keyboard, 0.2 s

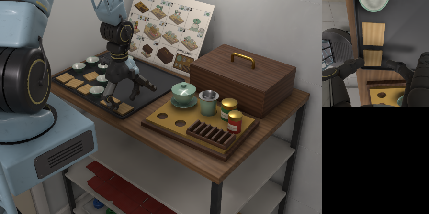R -157 802 1236, 0 100 0, 68 0 73, 57, tips 0 -41 165, 30 122 159, 0 39 167, -30 124 158. Base. Camera 838, -2 56 83, 100 3 0

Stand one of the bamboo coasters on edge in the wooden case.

> f6 j1
